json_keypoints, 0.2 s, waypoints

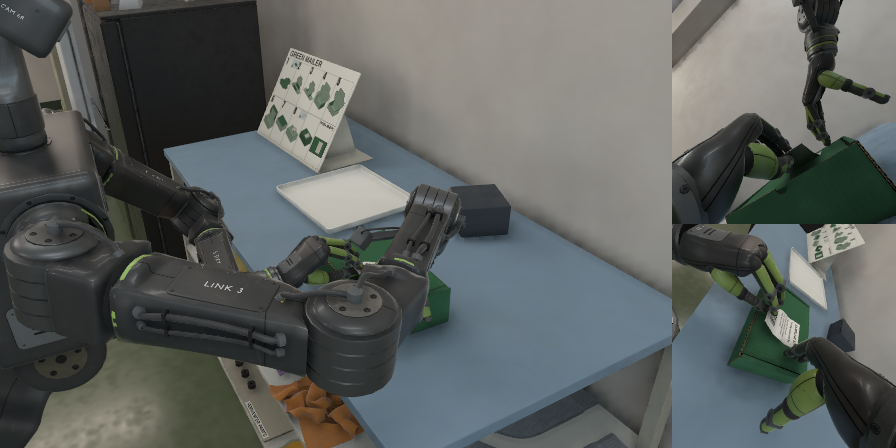R 538 -139 858, 9 -11 -99, 26 96 -9, 96, tips 15 -12 123, 21 102 125, 4 106 126, -13 107 121, -28 104 102. L 480 -25 865, 91 1 -42, -42 0 -91, 0, tips 15 -41 124, 21 -53 125, 4 -53 126, -13 -48 121, -27 -50 110. Base. Camera 104 -822 1437, 35 81 -48, 91 -41 -3
{"right": {"points": [527.1, -125.8, 976.8, 522.7, -195.1, 863.0, 552.9, -83.5, 853.1], "thumb": [14.7, -12.3, 123.0], "index": [21.1, 102.3, 125.3], "middle": [4.1, 106.0, 125.6], "ring": [-12.5, 106.7, 121.2], "little": [-27.8, 104.3, 102.2]}, "left": {"points": [371.2, -25.4, 914.7, 476.2, -24.7, 855.7, 484.5, -24.7, 873.9], "thumb": [14.6, -41.2, 124.2], "index": [21.1, -53.1, 125.1], "middle": [3.7, -53.2, 125.8], "ring": [-12.7, -47.8, 121.3], "little": [-27.4, -50.3, 109.5]}, "base": [0.0, 0.0, 0.000]}

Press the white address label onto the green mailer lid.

{"right": {"points": [525.3, -130.8, 964.1, 520.5, -200.0, 850.4, 550.5, -88.8, 840.3], "thumb": [14.8, -12.4, 123.2], "index": [21.4, 104.9, 124.4], "middle": [4.2, 106.5, 125.2], "little": [-27.8, 104.4, 102.3]}, "left": {"points": [371.4, -25.3, 914.4, 476.4, -24.7, 855.4, 484.7, -24.6, 873.6], "thumb": [15.9, -48.8, 121.3], "index": [20.9, -49.7, 123.9], "middle": [4.1, -49.1, 124.1], "ring": [-12.7, -47.5, 121.1], "little": [-27.5, -50.2, 109.5]}, "base": [-0.1, 0.1, 0.000]}
